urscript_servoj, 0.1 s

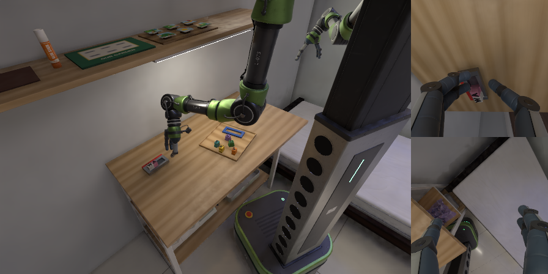R joints 37 39 57 39 -107 75, 599 -519 250, 4 -2 -100, -24 -97 1, 126, tips 0 -75 146, 12 74 147, -12 74 147. L joints 38 -1 87 -31 -105 -35, 325 508 82, 10 26 -96, -99 -1 -10, 30, tips 0 24 146, 12 -23 146, -12 -23 147. Torso joints 761. Base. Camera -402 592 757, 72 -26 -65, -39 -92 -6
servoj([0.6375, 0.6780, 1.0020, 0.6819, -1.8694, 1.3068]) # right
rq_move(0) # right
set_thumb([0.000, -0.075, 0.146]) # right
set_index([0.012, 0.074, 0.147]) # right
set_middle([-0.012, 0.074, 0.147]) # right
servoj([0.6698, -0.0135, 1.5103, -0.5441, -1.8375, -0.6033]) # left
rq_move(194) # left
set_thumb([0.000, 0.024, 0.146]) # left
set_index([0.012, -0.023, 0.146]) # left
set_middle([-0.012, -0.023, 0.147]) # left
set_torso([0.761])
set_base([0.000, 0.000, 0.0000])

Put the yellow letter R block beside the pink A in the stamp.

servoj([0.6363, 0.6787, 1.0002, 0.6815, -1.8680, 1.3071]) # right
servoj([0.4076, -0.2544, 1.7445, -0.5991, -1.7796, -0.7404]) # left
set_base([0.000, 0.000, 0.0002])
